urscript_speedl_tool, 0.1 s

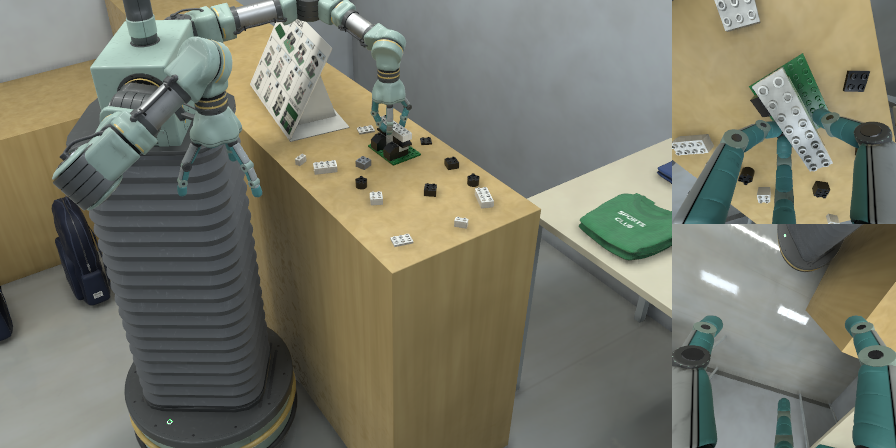R -252 757 1186, 0 100 0, 91 0 41, 142, tips 0 -82 147, 71 41 147, -71 41 147. L 96 1016 1813, -1 100 0, 85 1 52, 29, tips 0 45 147, 10 -5 147, -10 -6 147. Base. Camera 2048, -3 59 80, 100 5 0

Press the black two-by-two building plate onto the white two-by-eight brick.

speedl(in_tool([0.000, 0.000, 0.000, 0.00, 0.00, 0.00]), a=5) # right
rq_move(0) # right
set_thumb([0.000, 0.000, 0.000]) # right
set_index([0.000, 0.000, 0.000]) # right
set_middle([0.000, 0.000, 0.000]) # right
speedl(in_tool([0.000, 0.000, 0.000, 0.00, 0.00, 0.00]), a=5) # left
rq_move(202) # left
set_thumb([0.000, 0.000, 0.000]) # left
set_index([0.000, 0.000, 0.000]) # left
set_middle([0.000, 0.000, 0.000]) # left
set_base([0.000, 0.000, 0.00])
